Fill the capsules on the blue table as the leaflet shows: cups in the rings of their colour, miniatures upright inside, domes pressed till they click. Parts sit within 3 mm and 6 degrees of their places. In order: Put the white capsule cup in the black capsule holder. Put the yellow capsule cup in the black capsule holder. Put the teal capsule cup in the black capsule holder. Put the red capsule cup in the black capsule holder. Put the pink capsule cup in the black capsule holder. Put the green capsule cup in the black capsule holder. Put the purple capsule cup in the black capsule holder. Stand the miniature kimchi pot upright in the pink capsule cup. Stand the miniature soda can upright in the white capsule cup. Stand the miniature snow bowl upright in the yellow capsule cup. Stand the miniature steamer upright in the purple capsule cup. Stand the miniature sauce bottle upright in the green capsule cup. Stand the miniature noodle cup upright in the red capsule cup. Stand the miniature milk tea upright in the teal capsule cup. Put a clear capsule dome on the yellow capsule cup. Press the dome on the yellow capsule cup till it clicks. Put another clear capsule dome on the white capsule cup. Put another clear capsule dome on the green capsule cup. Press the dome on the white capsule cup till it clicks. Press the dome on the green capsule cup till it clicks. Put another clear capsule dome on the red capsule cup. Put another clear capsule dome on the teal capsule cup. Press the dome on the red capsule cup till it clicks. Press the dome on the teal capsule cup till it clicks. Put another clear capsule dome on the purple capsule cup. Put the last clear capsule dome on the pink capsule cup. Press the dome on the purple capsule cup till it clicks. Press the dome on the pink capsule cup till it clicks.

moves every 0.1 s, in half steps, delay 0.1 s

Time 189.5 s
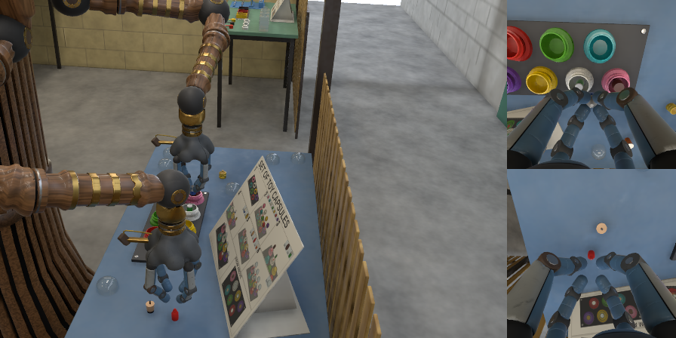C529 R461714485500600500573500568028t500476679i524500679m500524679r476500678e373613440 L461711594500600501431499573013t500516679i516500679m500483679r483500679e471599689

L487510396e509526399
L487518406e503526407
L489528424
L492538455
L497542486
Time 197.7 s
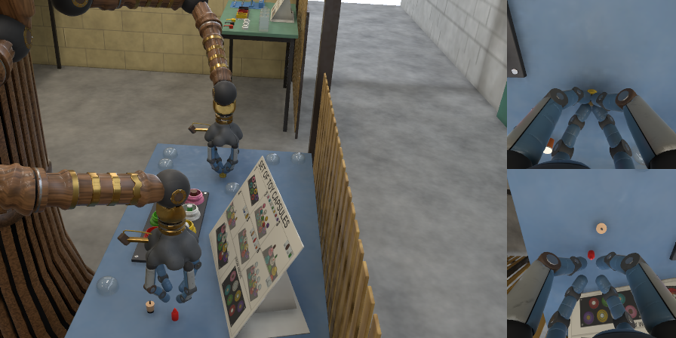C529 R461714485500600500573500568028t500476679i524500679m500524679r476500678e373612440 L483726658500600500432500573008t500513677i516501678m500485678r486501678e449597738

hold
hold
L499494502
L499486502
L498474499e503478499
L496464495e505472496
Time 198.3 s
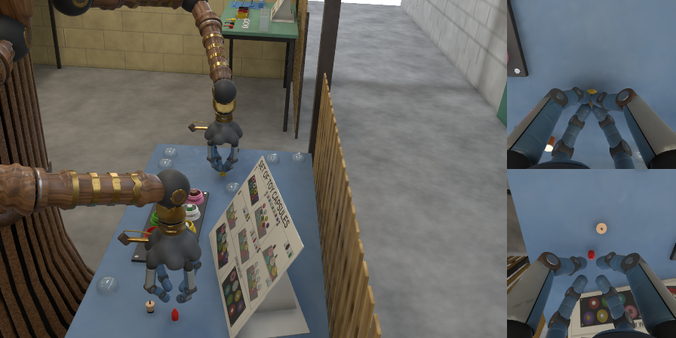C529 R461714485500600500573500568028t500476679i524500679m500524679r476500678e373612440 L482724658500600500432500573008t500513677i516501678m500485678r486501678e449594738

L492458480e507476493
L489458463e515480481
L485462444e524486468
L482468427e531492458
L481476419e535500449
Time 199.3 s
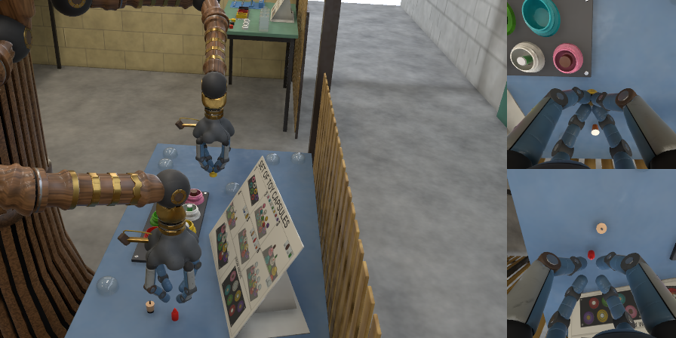C529 R461714485500600500573500568028t500476679i524500679m500524679r476500678e373612440 L475709624500600500431500573008t500513677i516501678m500485678r486501678e464592714

L477496414e528518424
L477496414e525516425
L479494415
L479494415
L479494415e515516418
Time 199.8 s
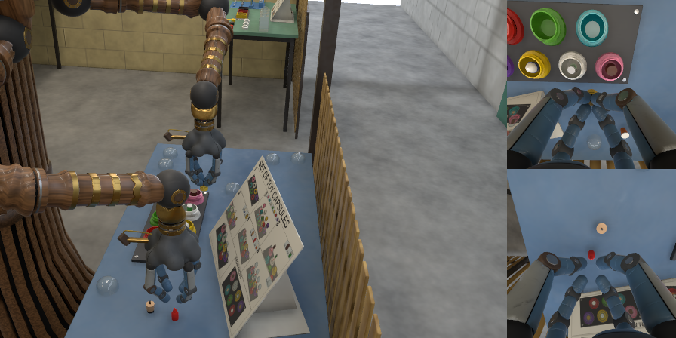C529 R461714485500600500573500568028t500476679i524500679m500524679r476500678e373612440 L469707599500600500431500573008t500513677i516501678m500485678r486501678e471596692

L477496414e514508417
L478496412e510510419
L477496414e505514419
L478498416e502512416
L479502415e498516418
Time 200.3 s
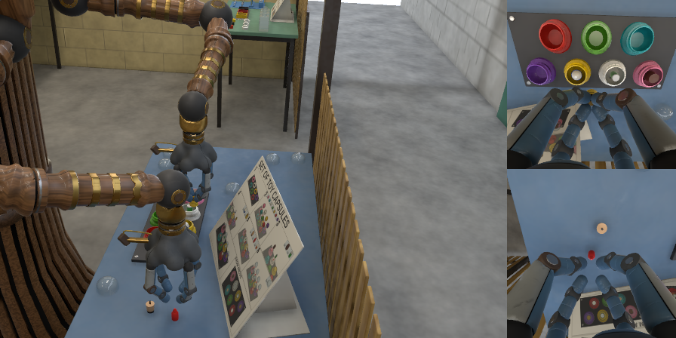C529 R461714485500600500573500568028t500476679i524500679m500524679r476500678e373612440 L463706574500600501431499573008t500513677i516501678m500485678r486501678e473599668

L478508416e494520418
L478514419e490522420
L481522429e488520426
L484532445
L491542464
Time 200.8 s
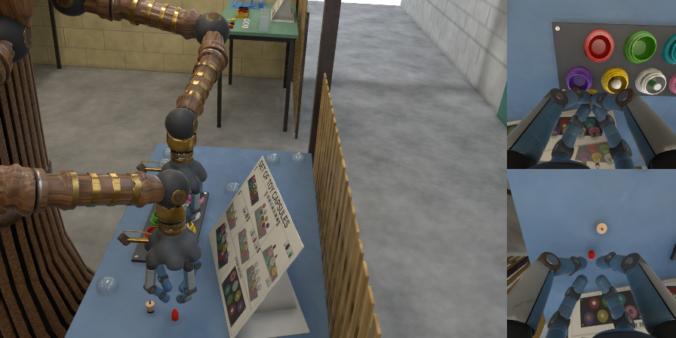C529 R461714485500600500573500568028t500476679i524500679m500524679r476500678e373612440 L458711552500600501431499573008t500513677i516501678m500485678r486501678e470605647

L494546481
L496544492
L498536499
L498524503
L498514503e498504496
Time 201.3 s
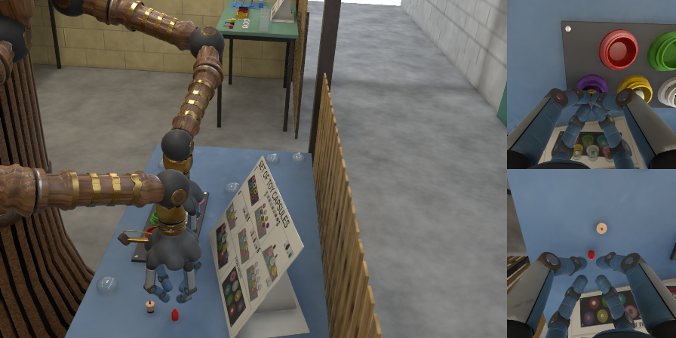C529 R461714485500600500573500568028t500476679i524500679m500524679r476500678e373612440 L457722548500600500431500573008t500513677i516501678m500485678r486501678e468613644

hold
L499502502
hold
hold
hold
hold
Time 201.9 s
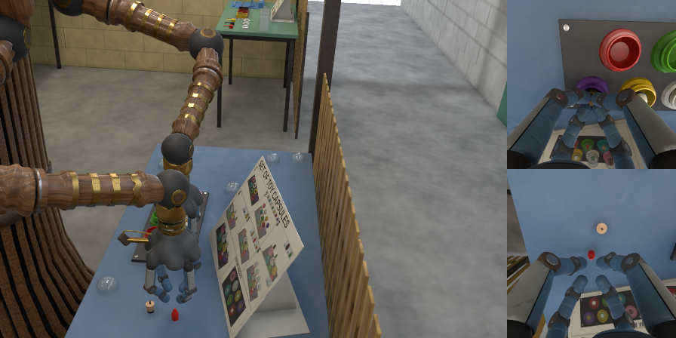C529 R461714485500600500573500568028t500476679i524500679m500524679r476500678e373612440 L457723548500600500432500573008t500513677i516501678m500485678r486501678e468612643

hold
L498498503
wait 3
R499516502 L496504502
R499536502 L496506502t500498499
R501548503 Lt500500499i496499497m500503498r503499498
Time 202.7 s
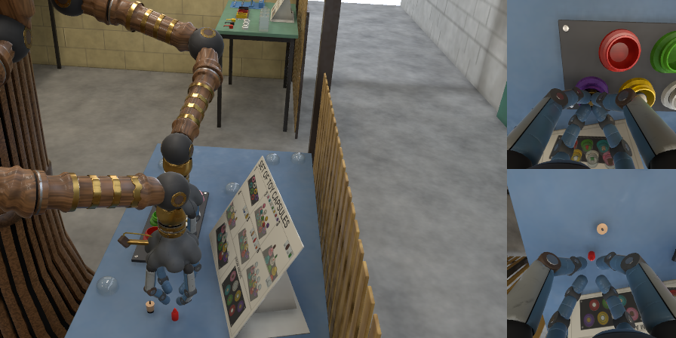C529 R461718485500600500573500568028t500476679i524500679m500524679r476500678e373615441 L457724548500600500432500573008t500513677i516501678m500485678r486501678e468613643

R501550503t500502500i497500500m500498500r502500500 Lt500504501i501499499m500499500r498499500
R498540503t500504500i495500500m500496500r504500500 L499498502t500506502i504499500m500495501r495499501
R498526503t500504500i495500500m500496500r504500500 L499494502t500506502r495500501
R499512502t500504500i495500500m500495500r505500500 L499482502
R499506502t500504500i495500500m500495500r505500500 L500470507
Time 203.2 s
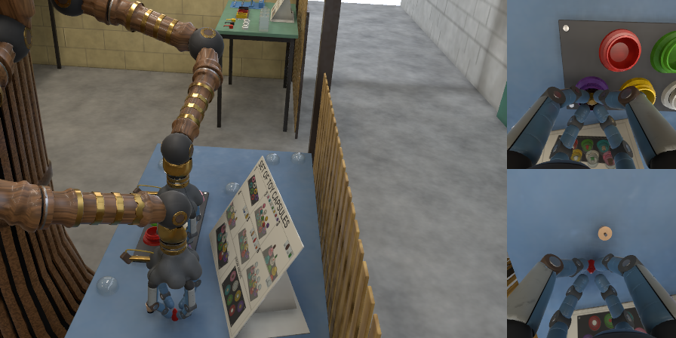C529 R462728485500600500573500568020t500481679i519500679m500520679r480500679e374621442 L457722548500600500432500573019t500520679i519500678m499481679r481500679e468612644

Rt500504500i495500500m500495500r505500500 L507466529e512474528
Rt500505500i494500500m500495500r505500500 L516468557t500503500i503500500m501497500r497500500e517470553
R498498503t500505500i494500500m500495500r505500500 L524474582t500507500i508500500m501492500r492500500e517474577
Rt500505500i494500499m500495500r505500500 L529480598m500493500e514480592
Rt500499500i499500499m500494500r500500499 L533486603t500504500i505500501e510478594
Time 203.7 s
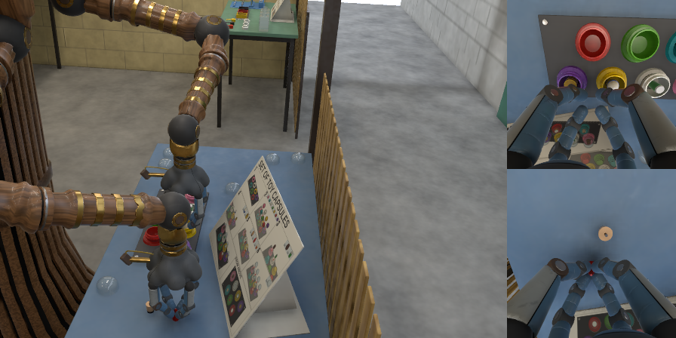C529 R462728485500600500573500568008t500486680i513500680m500514680r486500680e374621443 L462714565500600499432501573031t500526679i525500678m500475679r475500678e472605661

Rt500503498i494500497m500495497r506500497 L536490603e504478596
Rt500506496i490500494m500492494r510500494 L540490601e499480592
Rm500494495r509500495 L544492598e495482589
Rr508500496 L553496595e491484584
R499496502i492500496 L562498589e489486572
